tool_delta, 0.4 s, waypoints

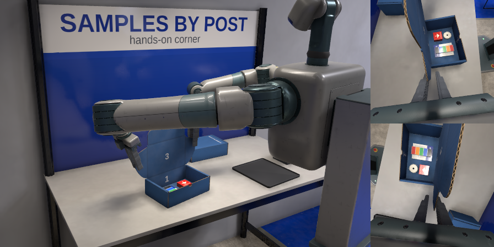R 52 605 1604, -2 100 2, -66 -3 75, 22. L -187 633 1388, 27 93 27, 67 2 -74, 22. Base. Camera 1589, 1 30 95, 100 -3 0

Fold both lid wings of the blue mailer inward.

R500500500501500500493 L500500500499500500492 B500500500
